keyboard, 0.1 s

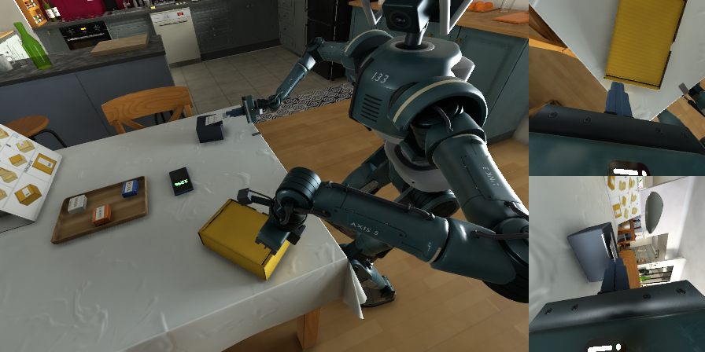R -210 540 1058, -98 9 -15, -9 -100 -1, 0. L -31 494 337, -28 94 18, 53 0 85, 0. Base. Camera 1392, -6 66 75, 100 9 0

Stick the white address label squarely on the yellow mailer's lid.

R> d8 r11 s8 q1 j2
